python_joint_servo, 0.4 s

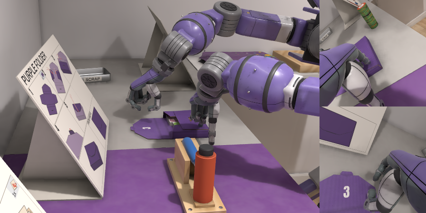R joints 138 11 -110 66 75 -76 90, 682 -49 37, -7 5 -100, 86 -51 -8, 11, tips 17 27 106, 18 64 107, 6 44 74, -10 40 65. L joints 121 46 -83 92 113 -68 -49, 536 111 36, 0 1 -100, 0 100 1, 72, tips 15 13 123, 15 -106 124, 6 -43 74, -10 -40 66. Torso joints 268. Base. Camera 827 1100 481, -15 -93 -35, -99 15 3
right.servo_j([2.401, 0.185, -1.921, 1.151, 1.310, -1.332, 1.567])
right.gripper.move(0.011)
right.move_thumb(0.017, 0.027, 0.106)
right.move_index(0.018, 0.064, 0.107)
right.move_middle(0.006, 0.044, 0.074)
right.move_ring(-0.010, 0.040, 0.065)
left.servo_j([2.108, 0.810, -1.448, 1.610, 1.978, -1.185, -0.860])
left.gripper.move(0.072)
left.move_thumb(0.015, 0.013, 0.123)
left.move_index(0.015, -0.106, 0.124)
left.move_middle(0.006, -0.043, 0.074)
left.move_ring(-0.010, -0.040, 0.066)
torso.move(0.268)
base.move(0.000, 0.000, 0.000)

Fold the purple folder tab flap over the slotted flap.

right.servo_j([2.333, 0.114, -1.949, 0.956, 1.363, -1.260, 1.458])
right.gripper.move(0.012)
right.move_thumb(0.017, 0.028, 0.107)
right.move_index(0.017, 0.066, 0.108)
right.move_middle(0.006, 0.043, 0.074)
left.servo_j([2.109, 0.806, -1.453, 1.607, 1.974, -1.189, -0.858])
left.move_index(0.016, -0.108, 0.122)
left.move_ring(-0.010, -0.041, 0.066)
